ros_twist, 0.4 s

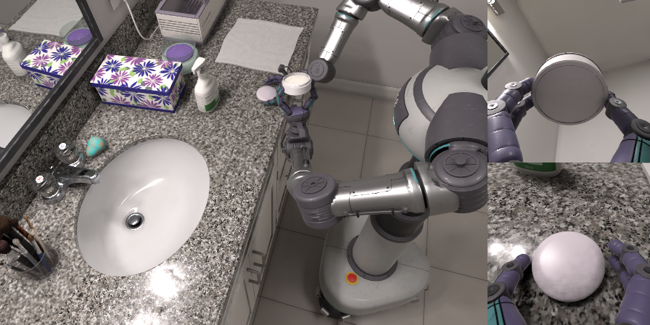R 448 -160 12, 84 13 -53, 20 -98 8, 66, tips 0 -39 96, 8 38 97, -8 39 97. L 336 9 223, 14 -23 96, -89 -45 2, 53, tips 0 33 96, 8 -31 97, -8 -31 97. Camera 240 588 803, 21 -52 -83, -95 -29 -6

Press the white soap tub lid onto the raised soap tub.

right_twist: {linear: {x: 0.000, y: 0.000, z: 0.000}, angular: {x: 0.00, y: 0.00, z: 0.00}}
right_gripper: {position: 0.056}
right_thumb: {thumb_x: 0.000, thumb_y: 0.005, thumb_z: 0.000}
right_index: {index_x: 0.000, index_y: -0.019, index_z: 0.000}
right_middle: {middle_x: 0.000, middle_y: -0.012, middle_z: 0.000}
left_twist: {linear: {x: 0.000, y: 0.000, z: 0.000}, angular: {x: 0.00, y: 0.00, z: 0.00}}
left_gripper: {position: 0.038}
left_thumb: {thumb_x: 0.000, thumb_y: 0.000, thumb_z: 0.000}
left_index: {index_x: 0.000, index_y: 0.000, index_z: 0.000}
left_middle: {middle_x: 0.000, middle_y: 0.000, middle_z: 0.000}
